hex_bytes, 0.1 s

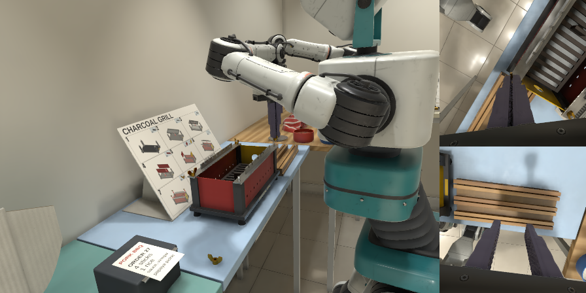R 217 221 1174, 0 100 0, 45 0 90, 41. L 166 257 965, 0 100 0, -97 0 -24, 2. Base. Camera 1279, -2 29 96, 100 8 0

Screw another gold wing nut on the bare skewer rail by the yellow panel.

800800800800800800AEB7DF80380C800800800FFF800800800
